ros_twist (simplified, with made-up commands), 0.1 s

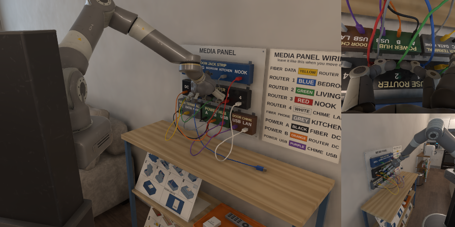R 672 -368 222, 63 -29 -72, 45 89 3, 8, tips 0 -17 158, 30 126 155, 0 14 161, -30 126 155. Base. Camera -561 -465 582, 92 23 -33, 23 -97 -3

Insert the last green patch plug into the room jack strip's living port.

twist: {linear: {x: 0.000, y: 0.000, z: 0.000}, angular: {x: 0.00, y: 0.00, z: 0.00}}
gripper: {position: 0.000}
thumb: {thumb_x: 0.000, thumb_y: 0.000, thumb_z: 0.000}
index: {index_x: 0.000, index_y: 0.000, index_z: 0.000}
middle: {middle_x: 0.000, middle_y: 0.000, middle_z: 0.000}
ring: {ring_x: 0.000, ring_y: 0.000, ring_z: 0.000}
cmd_vel: {linear: {x: 0.000, y: 0.000}, angular: {z: 0.00}}
